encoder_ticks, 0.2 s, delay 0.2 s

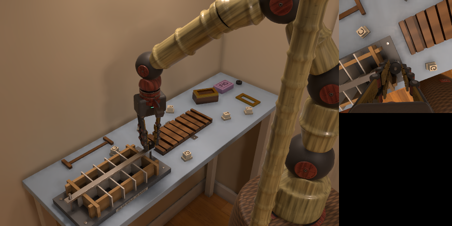R joints -39 -1 30 102 0 49 39, 406 304 99, 0 0 -100, -1 -100 0, 28. Torso joints 138. Camera -440 662 834, 74 -37 -56, -44 -90 2
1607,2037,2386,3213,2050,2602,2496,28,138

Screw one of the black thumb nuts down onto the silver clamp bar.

1607,2038,2386,3212,2050,2602,2790,0,138
